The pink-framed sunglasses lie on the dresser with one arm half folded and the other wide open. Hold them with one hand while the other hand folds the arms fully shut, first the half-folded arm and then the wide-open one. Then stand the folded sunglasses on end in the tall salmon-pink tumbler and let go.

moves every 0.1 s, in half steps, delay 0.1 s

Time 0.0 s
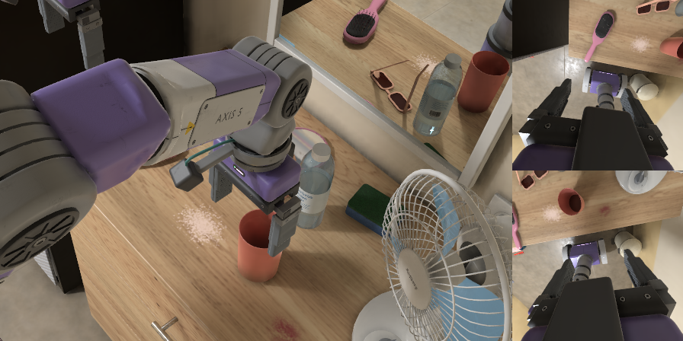C550 R511666369500600500568500427094e467581314 L445663442500600500568500427094e381580411

hold
L504504500498496499500
L511512502496490500496
L521524504491480499500
L532536506487472499500
L539542505485466498500
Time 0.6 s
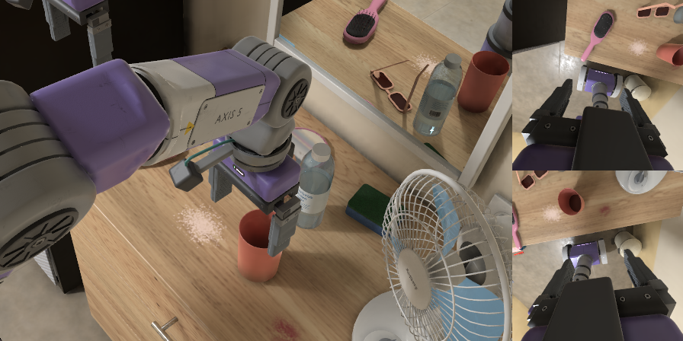C550 R511666369500600500568500427094e467581314 L448667442501600495575496434090e384582413

L539544505483464497495
L539542505483464497500
L541542506483464497497
L541544506483466497500
L541544506485466498500
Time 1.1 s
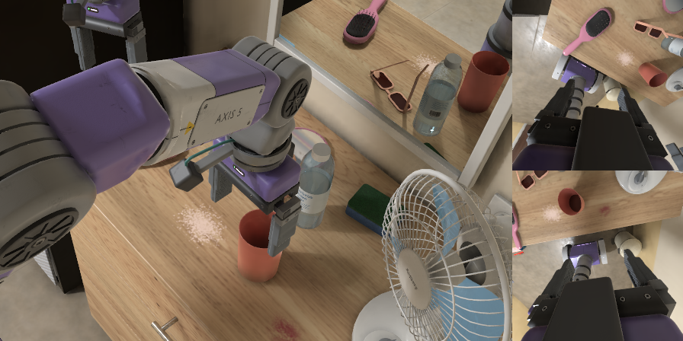C550 R511666369500600500568500427094e467581314 L459678444507598481592486464082e394591419

L541542506485464498500
L542542507483464497495
L542542507483464497500
L542542507483464497497
L542542507483464497500
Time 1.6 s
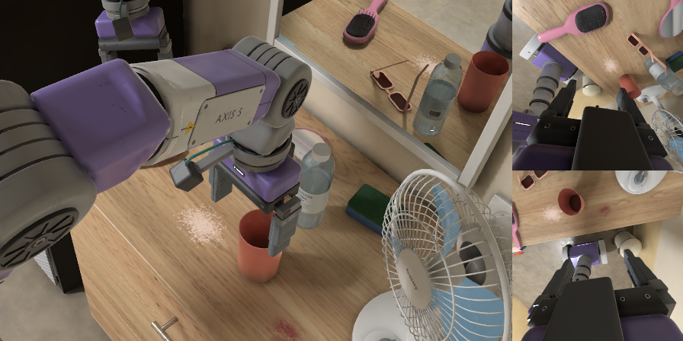C550 R511666369500600500568500427094e467581314 L470690446517594470598482498074e403602426

L542542507485464498500
L542542507485464498500
L542542507483466497495
L541542509483466497500
L541542509485464498500
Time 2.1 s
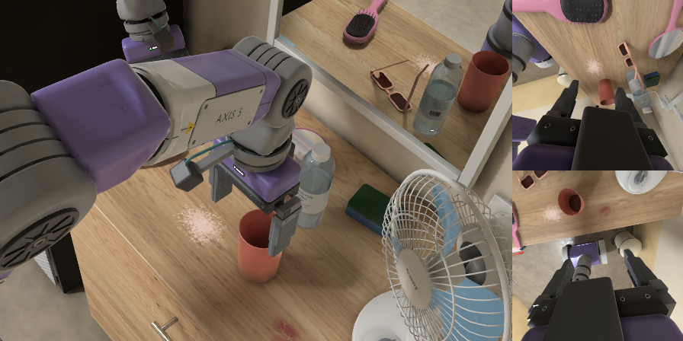C550 R511666369500600500568500427094e467581314 L481701448530588464593482532069e409614430

L543542510485464498500
L543542510483464497495
L541542509483464497500
L543542510485464498500
L541544509485464498500
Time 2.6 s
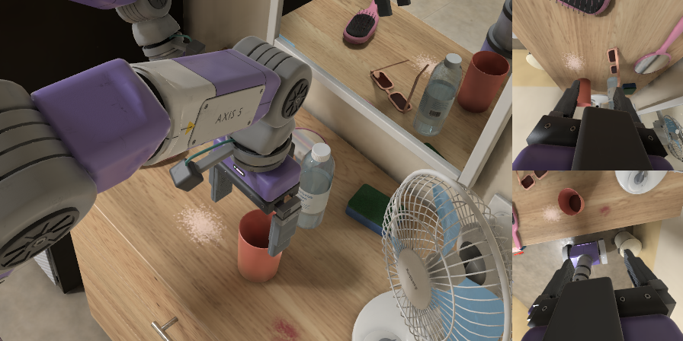C550 R511666369500600500568500427094e467581314 L493712450544582463576488563064e413627433

L540548508485464498500
L539554505483464497500
L537558501484466495497
L532554498488472497500
L522540499491478499497
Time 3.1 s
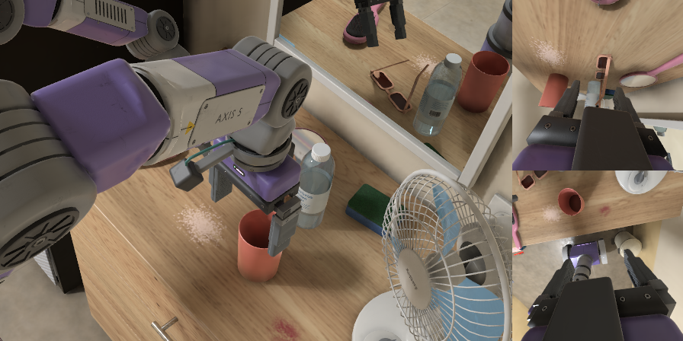C550 R511666369500600500568500427094e467581314 L503726452557576467552497585064e417641434

L513522498496486500497
L504510500
hold
hold
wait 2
L504510498
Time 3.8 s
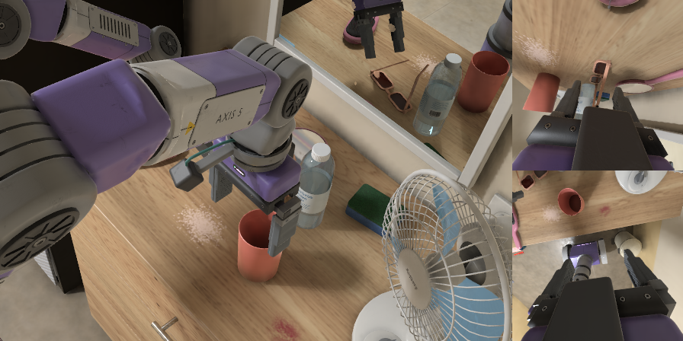C550 R511666369500600500568500427094e467581314 L505731452560575470545500589061e418647433

L508522495
L514538492
L517546492
L512544491
L508536495
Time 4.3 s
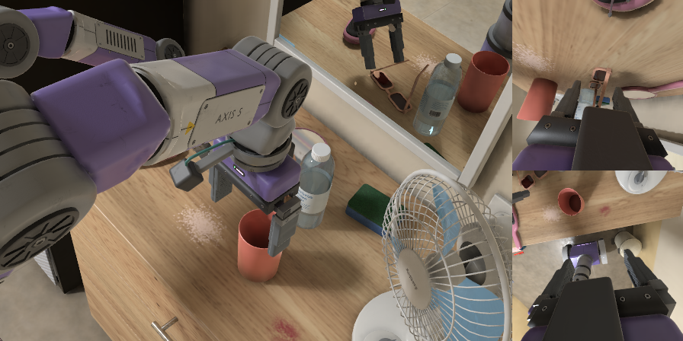C550 R511666369500600500568500427094e467581314 L508738450559575470545500589061e421655431

L503524499
L502514501
L502506501
hold
hold
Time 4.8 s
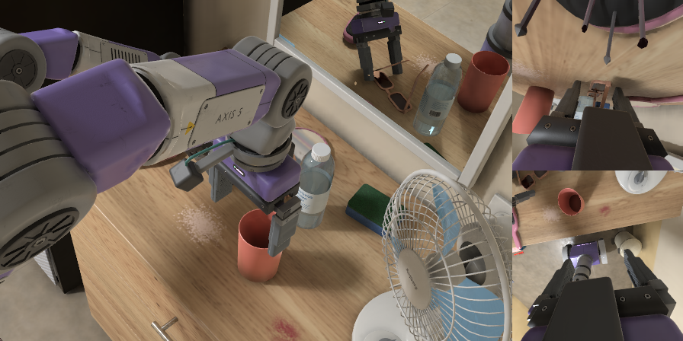C550 R511666369500600500568500427094e467581314 L509743450560574470545500589061e422662429

L498502499500500500460
L498502499500502500460
L498502499500502500460
L500502500500500500500
L500502500500500500460
L500502500500500500460
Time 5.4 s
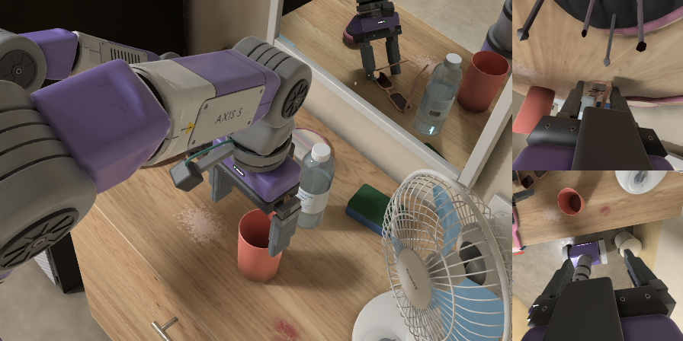C550 R511666369500600500568500427094e467581314 L509743450560574470545500589043e422662429

L500502500500500500490
L500502500500500500490
L500502500500500500490
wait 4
L499488497504502500500
L496470495510506499500
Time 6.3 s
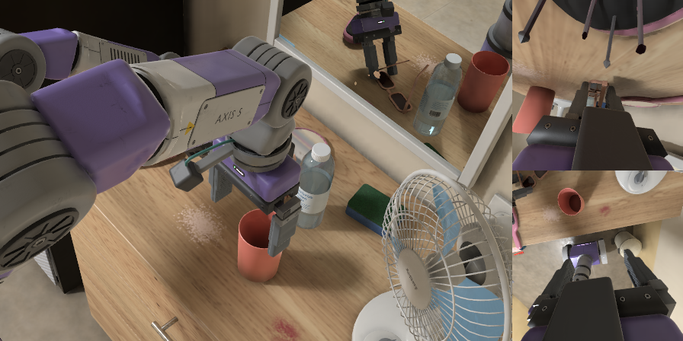C550 R511666369500600500568500427094e467581314 L509743450560574470546500589034e422662429

L493442493515512498500
L487428490518516497500
L485426486524520496500
L483434482525522497500
L483440482528522496500
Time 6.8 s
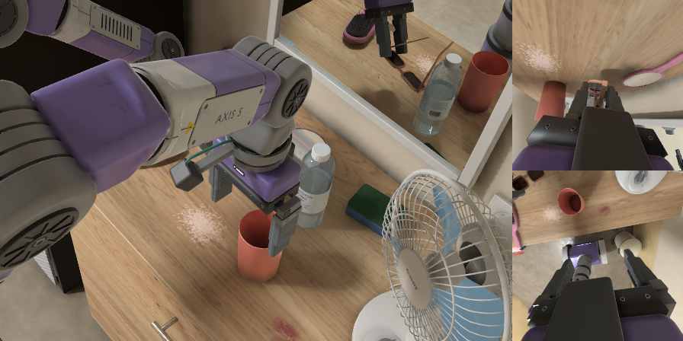C550 R511666369500600500568500427094e467581314 L506728447558578475557484581034e419641432

L483444482530524497500
L483446482530524497500
L482446484530524497500
L482446484531524496500
R499500502502500501495 L484446483529522494500
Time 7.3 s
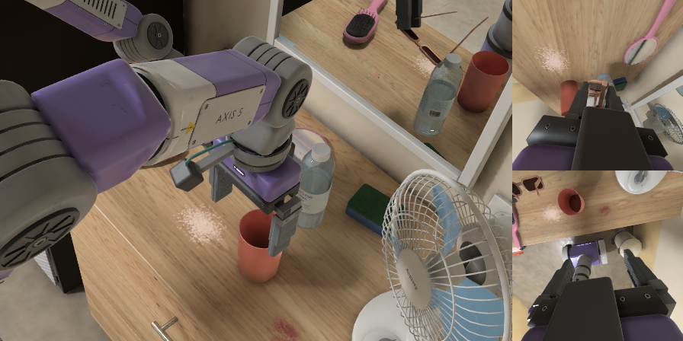C550 R511666369500600500568500427094e467581314 L501713442556582485571462559034e415620429

R492502505505500503500 L484446483528522496500
R485502512511502509484 L483446482530524497500
R473504521521504515500 L483446482530524497500
R465506530528504520481 L484446483530524497500
R458506533530504523500 L484446483531524496500
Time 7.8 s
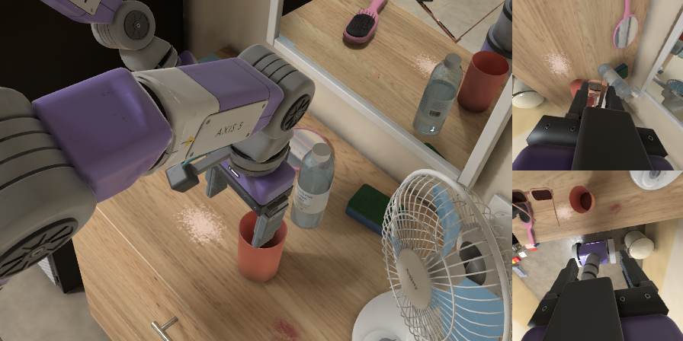C550 R505667373490599514566517427067e467581312 L496697437557582497580446526034e408601421

R460504534532506524489 L483448482529522494500
R460504534532506524500 L482456484528522496500
R458504533532504524489 L484462483530524497500
R458504533532504524500 L484468483531524496500
R461504532532506524489 L484474483531522496500
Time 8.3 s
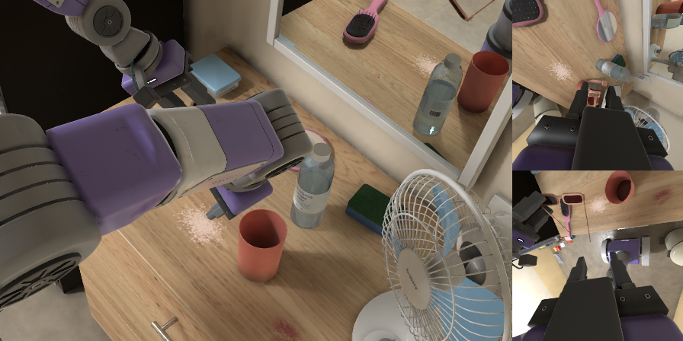C550 R495668381471588539556548433045e468582308 L492686433560580506580440496034e403592414

R461502532531506522500 L484476483530522497500
R461502532531504522489 L485476482530524497500
R460500531532504524500 L485474482528524496500
R462500531532506524489 L483476482529522494500
R462500531532506524500 L483476482531522496500
